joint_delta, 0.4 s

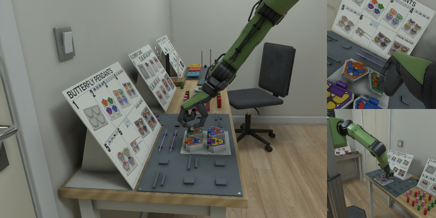R joints -47 62 105 -25 88, 302 -437 32, 10 14 -98, 89 -45 2, 1, tips 18 34 106, 19 56 108, 7 45 63, -11 43 56. Torso joints 782. Base. Camera 658 392 421, -28 -90 -32, -95 31 -6

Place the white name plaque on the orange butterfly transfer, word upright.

R513474476532482499t500504497i501496498m500500500r500500500 B500500500
